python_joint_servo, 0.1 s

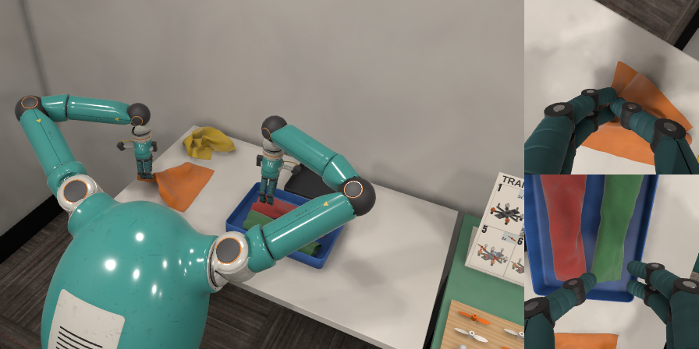R joints 149 82 -89 120 120 -93 -118, 412 -189 166, 0 -1 -100, -99 -13 0, 32, tips 0 -25 145, 12 24 147, -12 24 147. L joints 148 94 -105 130 -70 81 84, 406 248 79, 1 -3 -100, 93 38 0, 0, tips 0 7 145, 12 -3 147, -12 -3 146. Torso joints 319. Base. Camera -632 -590 1163, 71 29 -64, 42 -91 5
right.servo_j([2.604, 1.423, -1.553, 2.096, 2.100, -1.629, -2.060])
right.gripper.move(0.032)
right.move_thumb(0.000, -0.025, 0.145)
right.move_index(0.012, 0.024, 0.147)
right.move_middle(-0.012, 0.024, 0.147)
left.servo_j([2.585, 1.647, -1.826, 2.267, -1.225, 1.410, 1.459])
left.gripper.move(0.000)
left.move_thumb(0.000, 0.007, 0.145)
left.move_index(0.012, -0.003, 0.147)
left.move_middle(-0.012, -0.003, 0.146)
torso.move(0.319)
base.move(0.000, 0.000, 0.000)

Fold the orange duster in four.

right.servo_j([2.595, 1.323, -1.533, 2.082, 2.108, -1.588, -1.966])
left.servo_j([2.576, 1.655, -1.826, 2.262, -1.225, 1.409, 1.421])
left.move_thumb(0.000, -0.019, 0.130)
left.move_index(0.012, 0.018, 0.135)
left.move_middle(-0.012, 0.015, 0.136)
